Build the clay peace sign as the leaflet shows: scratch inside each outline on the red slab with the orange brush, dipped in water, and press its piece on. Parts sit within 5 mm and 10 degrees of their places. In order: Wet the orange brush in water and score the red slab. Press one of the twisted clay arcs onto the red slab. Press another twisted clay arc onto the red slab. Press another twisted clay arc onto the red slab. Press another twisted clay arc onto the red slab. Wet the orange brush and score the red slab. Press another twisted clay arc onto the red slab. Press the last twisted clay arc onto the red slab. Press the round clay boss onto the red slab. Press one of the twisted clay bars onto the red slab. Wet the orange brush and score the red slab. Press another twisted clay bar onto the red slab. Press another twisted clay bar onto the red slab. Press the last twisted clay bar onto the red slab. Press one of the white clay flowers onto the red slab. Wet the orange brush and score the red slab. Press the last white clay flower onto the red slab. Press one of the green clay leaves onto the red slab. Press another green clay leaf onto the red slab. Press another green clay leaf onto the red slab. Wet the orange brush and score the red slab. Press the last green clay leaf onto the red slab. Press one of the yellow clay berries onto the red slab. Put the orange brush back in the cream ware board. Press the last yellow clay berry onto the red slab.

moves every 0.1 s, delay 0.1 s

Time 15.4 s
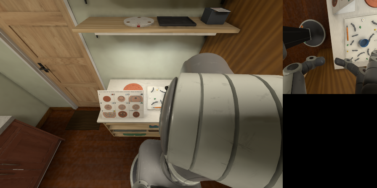C551 R559636340500600500519500598026t500474658i530624658m500523660r470624658e517526261

B513501527
R501500500 B511501522
B509501519
B507501515
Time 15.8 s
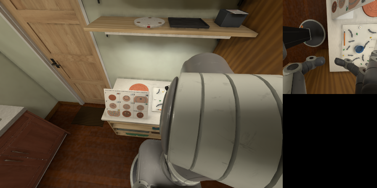C551 R559636340500600500519500598026t500474658i530624658m500523660r470624658e518526261

B505501511
R501499499
hold
R500500499
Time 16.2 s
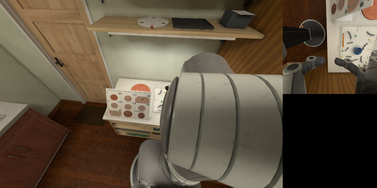C551 R559636340500600500519500598026t500474658i530624658m500523660r470624658e518526261

hold
hold
hold
hold
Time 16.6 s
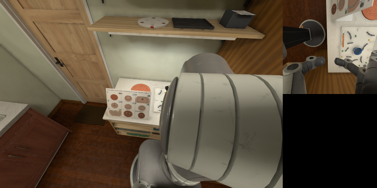C551 R559636340500600500519500598026t500474658i530624658m500523660r470624658e518526261

hold
B504500500
B517500500
B532500497
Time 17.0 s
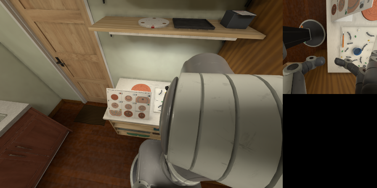C551 R559636341500600500519500598026t500474658i530624658m500523660r470624658e518526262

B542499491
B543499490
B535499492
B521499493
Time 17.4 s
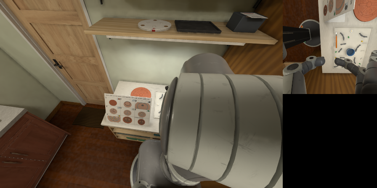C551 R559637340500600499519500598026t500474658i530624658m500524660r470624658e517526260

hold
hold
hold
hold
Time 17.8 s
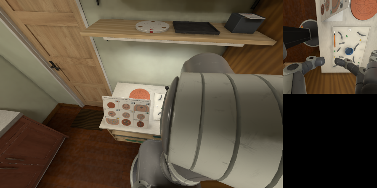C551 R559636340500600500519500598026t500474658i530624658m500524660r470624658e518526261

hold
hold
hold
hold
